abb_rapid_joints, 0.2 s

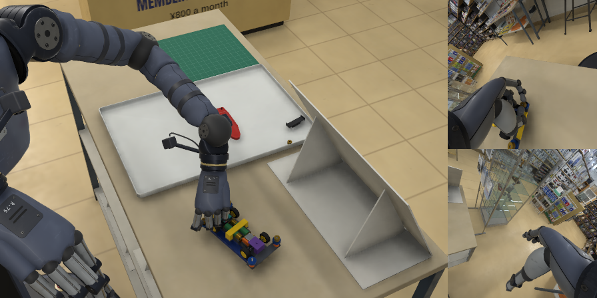R joints 112 52 -75 118 84 -97 65, 472 -189 468, 0 0 -100, 100 0 0, 96, tips 15 -12 123, 21 106 124, 4 106 125, -13 107 122, -28 104 102. L joints 15 56 -35 104 81 -57 -48, 433 247 34, 0 0 -100, -35 94 0, 0, tips 12 -37 107, 25 -56 108, 7 -44 74, -10 -41 66, -22 -40 59. Torso joints 735. Base. Camera 789 -417 1010, -30 65 -70, 91 42 0
T_ROB_R: MoveAbsJ [112.3,52.0,-74.8,118.1,83.7,-97.3,64.5], vmax, fine, tool0;
T_ROB_R: g_MoveTo 96.0;
T_ROB_R: Set_thumb [14.9,-12.1,123.1];
T_ROB_R: Set_index [21.1,105.7,124.2];
T_ROB_R: Set_middle [3.9,106.3,125.3];
T_ROB_R: Set_ring [-12.5,106.7,121.6];
T_ROB_R: Set_little [-28.1,104.4,102.2];
T_ROB_L: MoveAbsJ [15.2,56.0,-34.6,103.8,80.9,-56.6,-48.1], vmax, fine, tool0;
T_ROB_L: g_MoveTo 0.0;
T_ROB_L: Set_thumb [12.4,-36.6,106.8];
T_ROB_L: Set_index [25.5,-56.1,108.4];
T_ROB_L: Set_middle [6.8,-44.3,73.6];
T_ROB_L: Set_ring [-10.0,-41.0,65.7];
T_ROB_L: Set_little [-21.8,-39.9,59.1];
Set_torso [734.8];
Set_base [0.0,0.0,0.0];

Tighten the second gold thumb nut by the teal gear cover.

T_ROB_R: MoveAbsJ [112.3,52.0,-74.9,118.0,83.6,-97.3,64.5], vmax, fine, tool0;
T_ROB_R: Set_thumb [14.9,-12.0,123.1];
T_ROB_L: MoveAbsJ [15.3,55.8,-34.7,103.5,80.9,-56.6,-48.3], vmax, fine, tool0;
T_ROB_L: Set_thumb [8.4,-34.6,105.8];
T_ROB_L: Set_index [28.5,-58.1,107.3];
T_ROB_L: Set_middle [6.7,-44.4,72.8];
T_ROB_L: Set_ring [-10.0,-41.0,65.4];
T_ROB_L: Set_little [-21.6,-39.9,59.1];
Set_base [0.1,0.2,0.0];
